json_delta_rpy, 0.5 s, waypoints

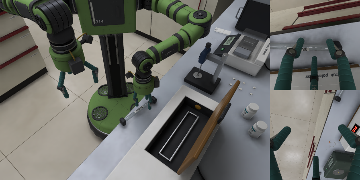R 554 -108 268, 0 0 -100, 0 100 0, 102. L 487 126 31, 9 6 -99, -89 46 -5, 55. Camera 974 23 720, -63 8 -77, 13 99 0

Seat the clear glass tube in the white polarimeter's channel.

{"right": {"position": {"x": -0.3, "y": -0.1, "z": 0.1}}, "left": {"position": {"x": -0.2, "y": 0.9, "z": -5.0}, "rotation": {"roll": 0.0, "pitch": -0.1, "yaw": 0.0}, "grip": 0.15}}
